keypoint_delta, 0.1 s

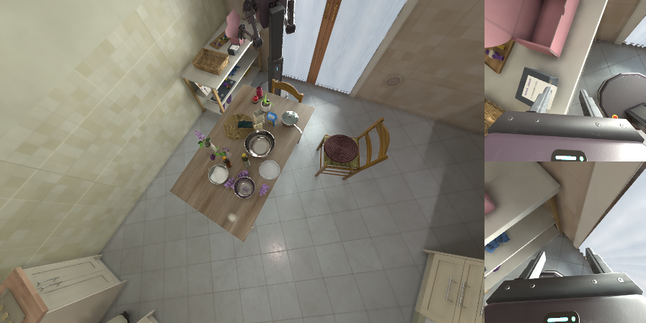R 201 1396 2427, -22 85 48, 91 0 41, 80. L -236 1385 2191, -19 89 40, 92 31 -25, 56. Base. Camera 1544, -15 92 35, 99 16 0

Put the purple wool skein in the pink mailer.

R500500500 L500500500 B530534436
